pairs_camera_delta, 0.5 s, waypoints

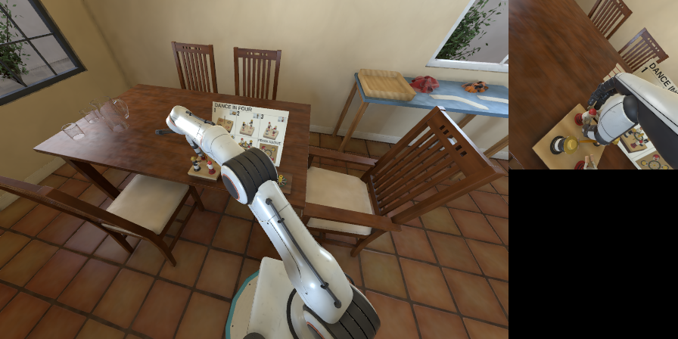R -285 -111 910, 5 66 75, -6 -75 66, 49, tips 21 31 176, 34 102 178, 9 101 178, -14 57 93, -30 56 84. Camera 1487, 0 -65 -76

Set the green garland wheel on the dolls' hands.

position x=+0 y=-14 z=-17 grip=+2 thumb thumb_x=+0 thumb_y=-1 thumb_z=+0 index index_x=+0 index_y=+1 index_z=+0 middle middle_x=+0 middle_y=+1 middle_z=+0 ring ring_x=+0 ring_y=-1 ring_z=+0 little little_x=+1 little_y=+0 little_z=+1
